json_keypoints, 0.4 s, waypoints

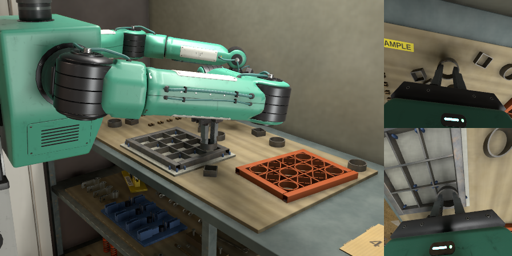R 555 25 918, -1 0 -100, 99 13 -1, 25. L 778 192 932, 0 0 -100, 13 -99 0, 25. Base. Camera -190 -1064 1422, 50 80 -33, 85 -53 1
{"right": {"points": [556.5, 24.7, 1037.8, 533.2, 21.7, 918.0, 577.4, 27.6, 917.6]}, "left": {"points": [777.4, 191.8, 1051.7, 780.6, 169.8, 931.7, 774.8, 214.1, 931.8]}, "base": [0.0, 0.0, 0.000]}

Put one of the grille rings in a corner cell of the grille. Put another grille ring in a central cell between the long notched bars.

{"right": {"points": [554.9, 24.0, 1027.4, 530.9, 21.0, 907.5, 578.4, 27.8, 907.4]}, "left": {"points": [776.6, 191.8, 1051.4, 781.0, 167.8, 931.4, 774.3, 215.5, 931.3]}}
